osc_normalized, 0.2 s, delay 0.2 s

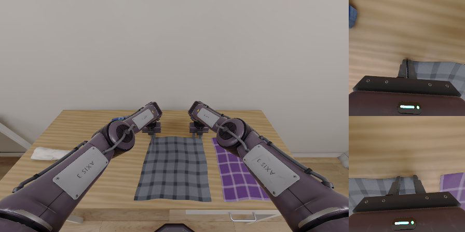R 639 -147 834, 0 0 -100, 0 -100 0, 34. L 639 136 834, 0 0 -100, 1 -100 0, 3. Base. Head 0 45. Camera 138 0 1534, 70 0 -71, 0 -100 0

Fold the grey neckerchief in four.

[-0.002, 0.012, 0.000, 0.000, 0.000, 0.000, 0.47, 0.000, 0.000, 0.000, 0.000, 0.000, 0.000, 0.93, 0.000, 0.000, 0.000, 0.000, 0.000]
